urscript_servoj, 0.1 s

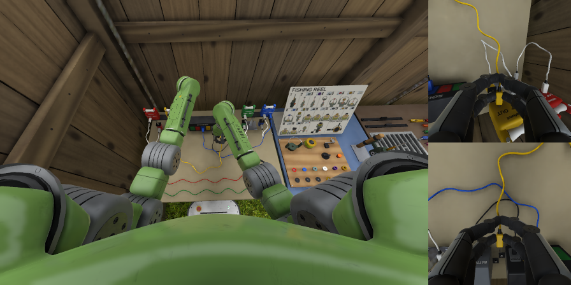R joints -19 -14 66 43 39 -117 -31, 482 -55 83, 1 1 -100, 0 100 1, 0, tips 19 -3 145, 18 6 147, -18 10 146, -18 -11 146. L joints -13 5 64 29 25 -135 -30, 546 192 164, -6 42 -90, -1 90 43, 0, tips 18 3 147, 18 -6 147, -18 -11 145, -18 10 145. Torso joints 793. Base. Camera 95 -2 819, 45 -2 -90, -4 -100 0
servoj([-0.3396, -0.2404, 1.1533, 0.7556, 0.6863, -2.0373, -0.5472]) # right
rq_move(255) # right
set_thumb([0.019, -0.003, 0.145]) # right
set_index([0.018, 0.006, 0.147]) # right
set_middle([-0.018, 0.010, 0.146]) # right
set_ring([-0.018, -0.011, 0.146]) # right
servoj([-0.2305, 0.0876, 1.1170, 0.5077, 0.4445, -2.3488, -0.5301]) # left
rq_move(255) # left
set_thumb([0.018, 0.003, 0.147]) # left
set_index([0.018, -0.006, 0.147]) # left
set_middle([-0.018, -0.011, 0.145]) # left
set_ring([-0.018, 0.010, 0.145]) # left
set_torso([0.793])
set_base([0.000, 0.000, 0.0000])

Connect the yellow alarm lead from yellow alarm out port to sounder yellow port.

servoj([-0.3387, -0.2361, 1.1504, 0.7527, 0.6862, -2.0363, -0.5485]) # right
set_thumb([0.018, 0.034, 0.115]) # right
set_index([0.018, -0.047, 0.094]) # right
set_middle([-0.018, -0.040, 0.099]) # right
set_ring([-0.018, 0.040, 0.099]) # right
servoj([-0.2293, 0.1240, 1.0928, 0.4938, 0.4379, -2.3382, -0.5367]) # left
set_thumb([0.018, -0.037, 0.113]) # left
set_index([0.018, 0.046, 0.095]) # left
set_middle([-0.018, 0.039, 0.101]) # left
set_ring([-0.018, -0.038, 0.101]) # left
set_base([0.000, 0.000, -0.0001])
